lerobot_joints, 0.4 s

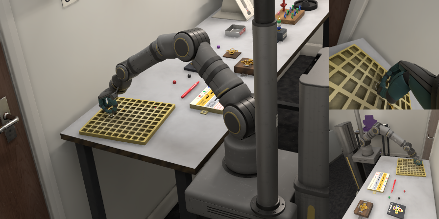R joints 24 46 14 79 -8 19 -6, 638 -116 874, 0 0 -100, 100 -9 0, 0, tips 15 33 90, 16 43 91, 6 37 59. Torso joints 527. Base. Camera -466 1201 1844, 48 -72 -50, -86 -49 -11
{"j1.pos": 24.0, "j2.pos": 46.2, "j3.pos": 14.2, "j4.pos": 78.7, "j5.pos": -7.7, "j6.pos": 19.4, "j7.pos": -5.8, "grip.pos": 0, "thumb_x.pos": 14.6, "thumb_y.pos": 32.7, "thumb_z.pos": 90.1, "index_x.pos": 16.0, "index_y.pos": 42.6, "index_z.pos": 91.4, "middle_x.pos": 5.6, "middle_y.pos": 36.6, "middle_z.pos": 59.1, "t1.pos": 526.8, "forward.pos": 0.0, "left.pos": 0.0, "turn_left.pos": 0.0}

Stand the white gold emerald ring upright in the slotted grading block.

{"j1.pos": 42.9, "j2.pos": 35.2, "j3.pos": 27.2, "j4.pos": 95.6, "j5.pos": -4.0, "j6.pos": 11.3, "j7.pos": -18.0, "grip.pos": 0, "thumb_x.pos": 14.6, "thumb_y.pos": 33.7, "thumb_z.pos": 89.8, "index_x.pos": 16.1, "index_y.pos": 42.4, "index_z.pos": 91.3, "middle_x.pos": 5.5, "middle_y.pos": 36.6, "middle_z.pos": 59.4, "t1.pos": 526.8, "forward.pos": 0.0, "left.pos": 0.0, "turn_left.pos": 0.0}
